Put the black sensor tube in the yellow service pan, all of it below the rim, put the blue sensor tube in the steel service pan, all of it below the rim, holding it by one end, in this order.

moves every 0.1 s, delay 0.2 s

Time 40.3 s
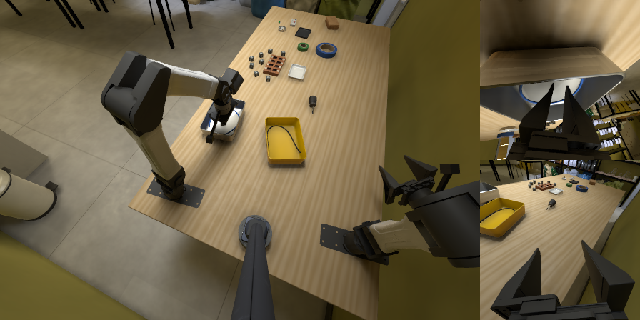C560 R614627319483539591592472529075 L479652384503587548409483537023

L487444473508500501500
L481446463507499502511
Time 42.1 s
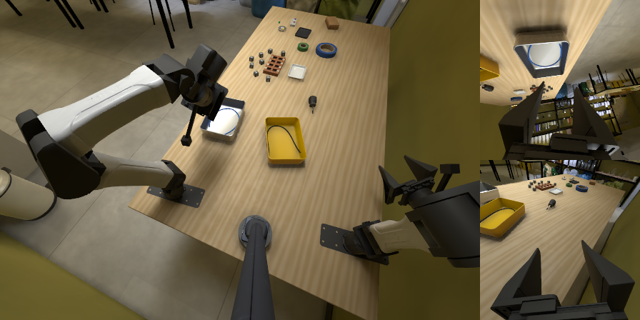C560 R614627319483539591592472529075 L471615364510575565409480536054

hold
hold
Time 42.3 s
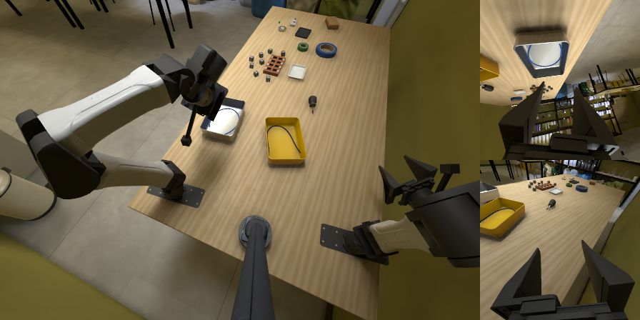C560 R614627319483539591592472529075 L471615364510575565409480536054

done
